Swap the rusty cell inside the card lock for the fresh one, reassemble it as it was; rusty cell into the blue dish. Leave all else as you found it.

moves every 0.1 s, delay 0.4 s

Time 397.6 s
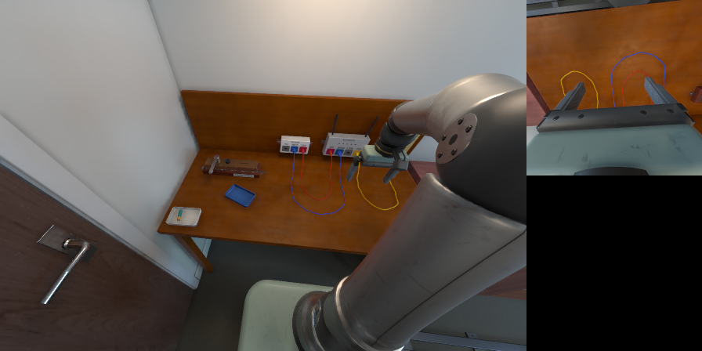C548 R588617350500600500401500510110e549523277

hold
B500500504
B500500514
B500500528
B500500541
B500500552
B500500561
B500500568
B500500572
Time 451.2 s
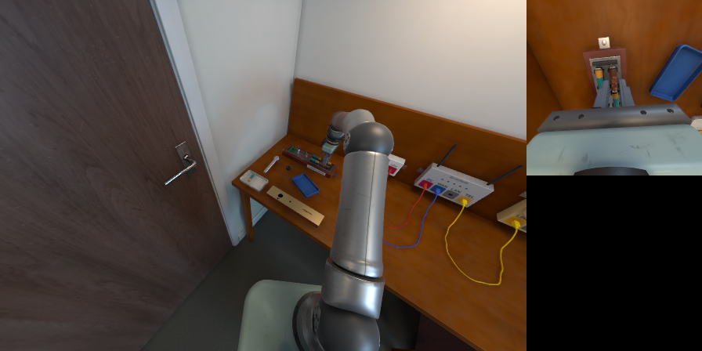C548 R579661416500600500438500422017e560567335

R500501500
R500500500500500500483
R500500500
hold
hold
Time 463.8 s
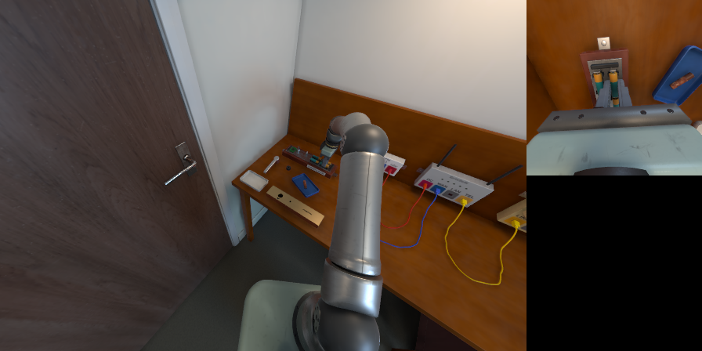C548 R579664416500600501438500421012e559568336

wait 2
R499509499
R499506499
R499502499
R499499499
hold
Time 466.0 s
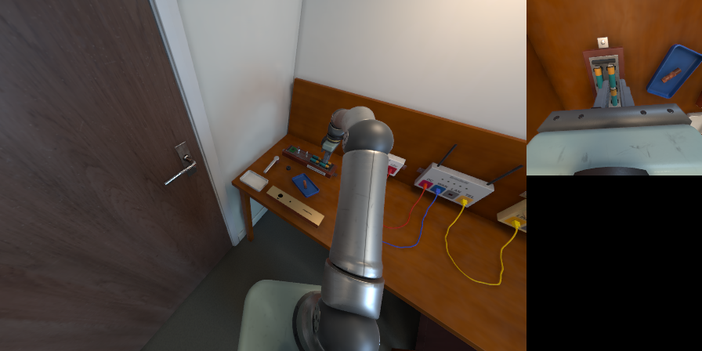C548 R578655414500600500438500422017e558564333

R468499459500500500540
R468500459500500500523
R467502460
R467504460
R468506460
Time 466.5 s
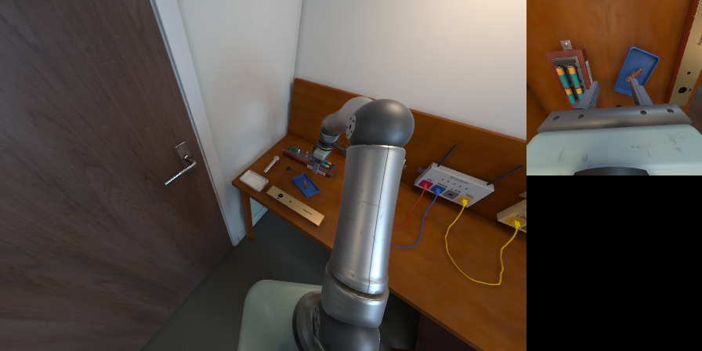C548 R562652395500600501438500422072e550547320

R468509460
R470512464
R474516469
R481518477
R491516488
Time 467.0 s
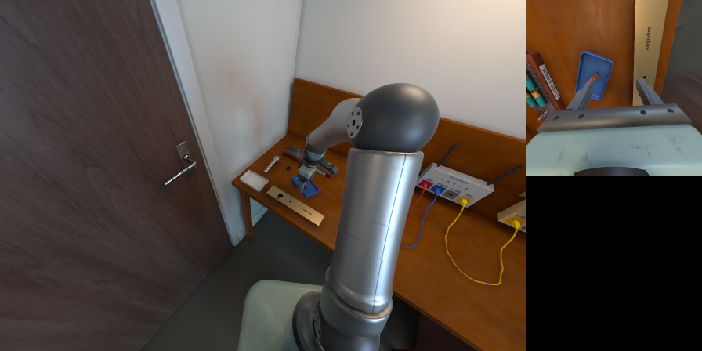C548 R544654372500600501438501422080e542535306

R497511497
hold
R500501500
hold
hold
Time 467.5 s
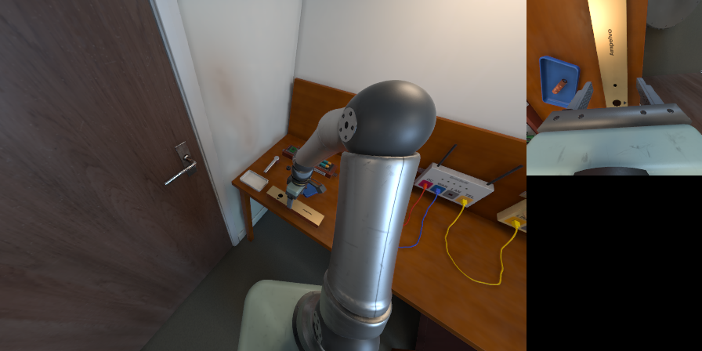C548 R534662360500600501438501422080e538533303

hold
R500506500
R500514500499500500500
R500519500
R500520500
R500515500
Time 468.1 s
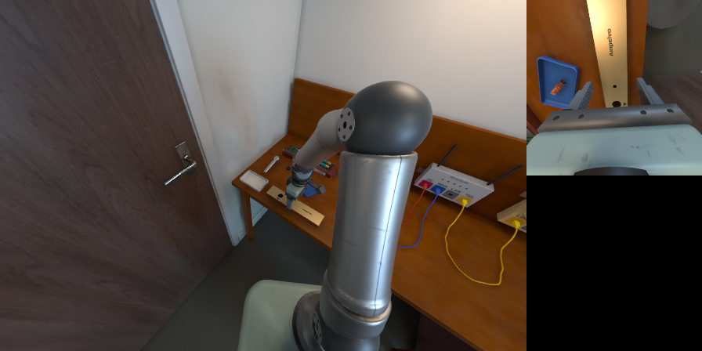C548 R534663360500600501438500422080e538533304

R500509500
R500504500
hold
hold
R500500500500500500460
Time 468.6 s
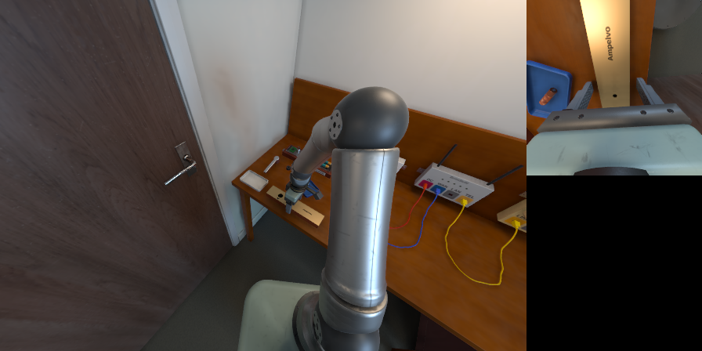C548 R534672360500600500438500421080e537538310

R500500500500500500460
R500500500500500500460
R500500500500500500490
R501500500500500500490
R501500500500500500490
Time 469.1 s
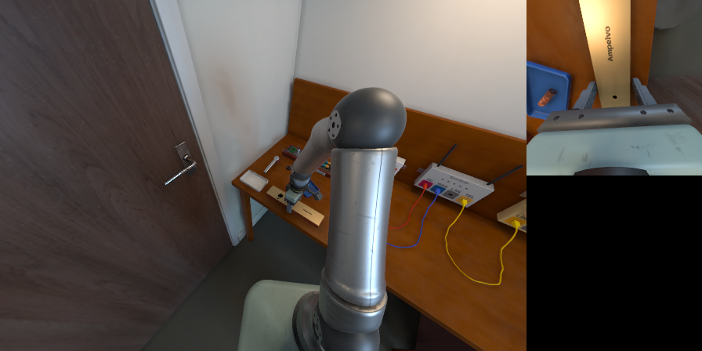C548 R534673360500600500438500421055e537538311

R500500500
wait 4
R500494500
R500486500
R500475500
R501466501
R502465506
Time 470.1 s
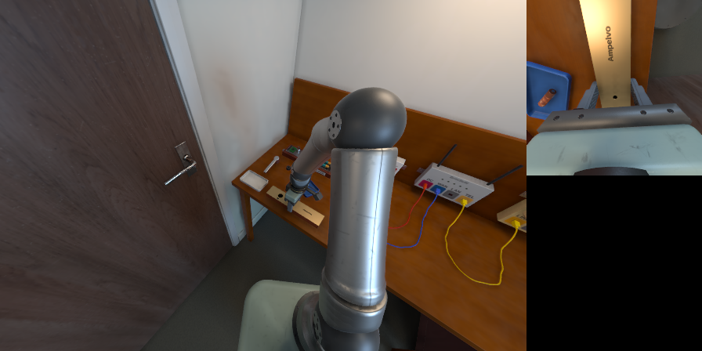C548 R534673360500600500438500421056e537538311

R505469513
R510474526e501499499
R515479537
R517485544
R518488546
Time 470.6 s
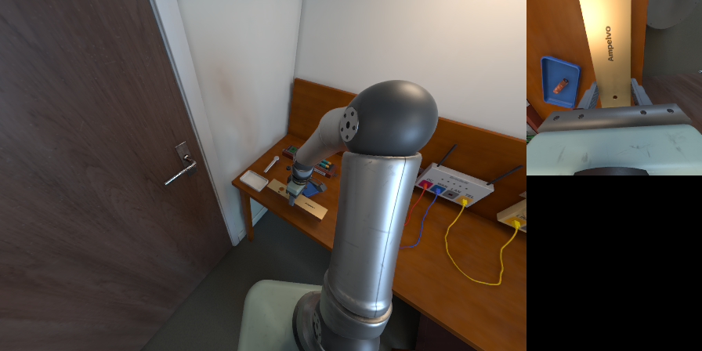C548 R534659361500600500438500422056e538532302

R518491546
R519494547
R519496547
R519498547
R519499548
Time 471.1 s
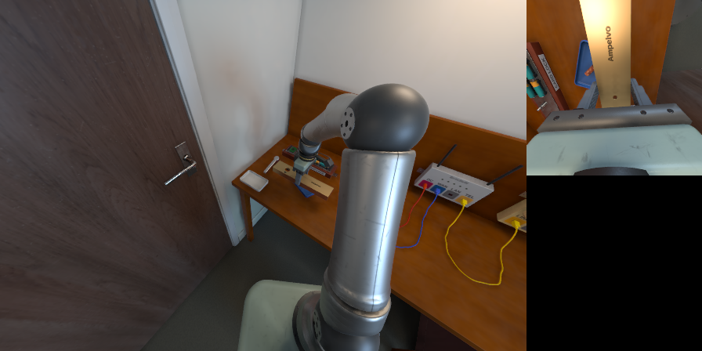C548 R542648381500600499438499421056e541536308

R519500548
R518502548
R518503547
R516505542
R514508535
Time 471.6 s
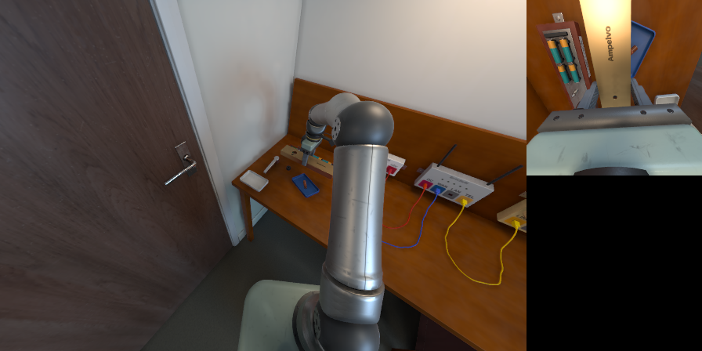C548 R553646407500600499438499421056e546551325

R509514522
R504519510
R500516503
R500513501
R500507500
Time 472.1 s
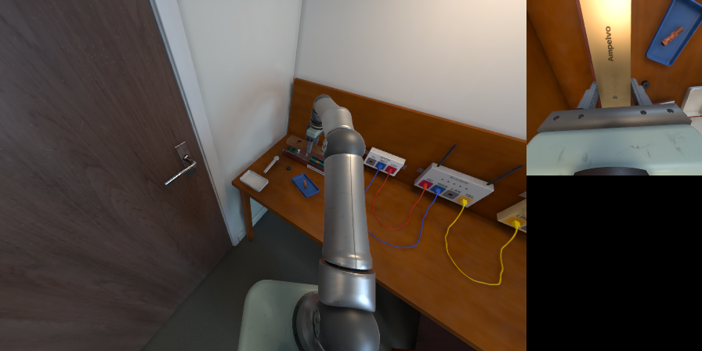C548 R563650432500600499438499422056e551581344

hold
hold
hold
hold
R500503500
